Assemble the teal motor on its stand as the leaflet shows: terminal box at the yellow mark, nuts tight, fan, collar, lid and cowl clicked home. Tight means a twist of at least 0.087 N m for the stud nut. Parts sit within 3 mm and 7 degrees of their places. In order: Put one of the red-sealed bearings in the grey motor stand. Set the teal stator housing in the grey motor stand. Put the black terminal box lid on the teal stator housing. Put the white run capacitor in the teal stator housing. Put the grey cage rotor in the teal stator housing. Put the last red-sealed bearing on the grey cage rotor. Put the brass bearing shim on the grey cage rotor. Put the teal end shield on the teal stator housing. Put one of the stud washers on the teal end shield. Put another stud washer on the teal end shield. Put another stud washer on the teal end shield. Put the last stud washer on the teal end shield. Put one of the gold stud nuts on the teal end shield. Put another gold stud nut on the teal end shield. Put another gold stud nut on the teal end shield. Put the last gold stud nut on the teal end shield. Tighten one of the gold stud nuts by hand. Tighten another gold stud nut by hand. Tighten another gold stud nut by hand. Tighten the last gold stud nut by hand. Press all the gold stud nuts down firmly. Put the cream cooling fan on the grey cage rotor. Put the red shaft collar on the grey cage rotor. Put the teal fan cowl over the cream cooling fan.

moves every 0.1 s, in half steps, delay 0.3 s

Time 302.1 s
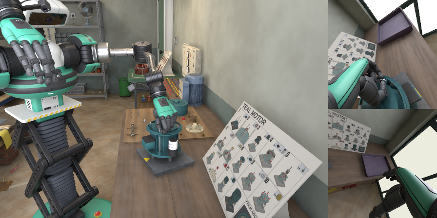C520 R419527390499600501580501440096t515488623i521606624m504606625r487607622l472604602e328517381 L497593443500600500457500590001t517466607i519444607m507456569r490460561l479461555e472529547

L500462500
L500476500i500504498l500499499
hold
Lt501495498r499499499
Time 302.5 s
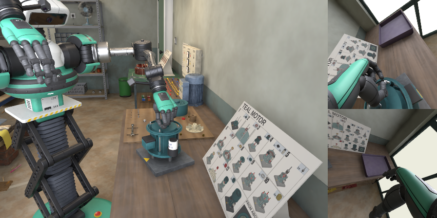C520 R419527390499600501580501440096t515488623i521606624m504606625r487607622l472604602e328517381 L497587443500600500457500590001t517466607i519444608m507456566r490460559l479460553e472527548

hold
L500502500
L498512504502498500500
L498524506502494500500
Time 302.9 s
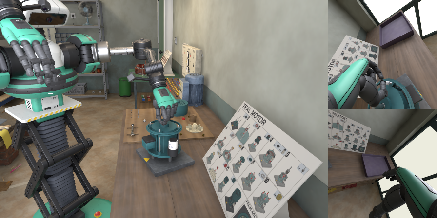C520 R419527390499600501580501440096t515488623i521606624m504606625r487607622l472604602e328517381 L498584443500600500457500590001t517466607i519444608m507456564r490459558l479459552e472526548

L498518504
hold
hold
L492504495502500498500
